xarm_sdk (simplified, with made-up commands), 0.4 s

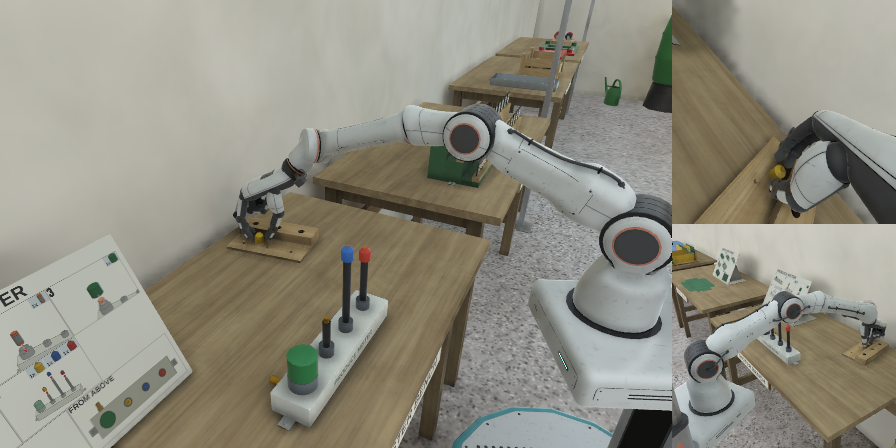R 841 -358 39, 8 3 -100, 100 -6 8, 30, tips 21 41 176, 33 92 178, 8 92 178, -14 57 94, -30 55 85. Base. Camera 585 794 697, 3 -88 -48, -100 -4 1
arm.set_servo_cartesian([841.5, -357.8, 39.2, 175.6, -1.7, 86.6])
arm.set_gripper_position(187)
arm.move_thumb(21.5, 41.0, 176.3)
arm.move_index(33.5, 92.5, 178.2)
arm.move_middle(8.5, 92.2, 178.1)
arm.move_ring(-14.4, 57.4, 93.8)
arm.move_little(-30.3, 55.1, 84.6)
base.move(0.0, 0.0, 0.0)

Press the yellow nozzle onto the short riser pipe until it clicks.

arm.set_servo_cartesian([841.7, -357.9, 33.0, 175.5, -1.6, 86.7])
arm.set_gripper_position(97)
arm.move_thumb(21.6, 46.8, 177.3)
arm.move_index(33.5, 82.6, 178.3)
arm.move_middle(9.2, 82.7, 178.2)
arm.move_ring(-14.6, 57.5, 92.8)
arm.move_little(-29.9, 55.0, 84.7)
base.move(-0.1, 0.0, 0.0)
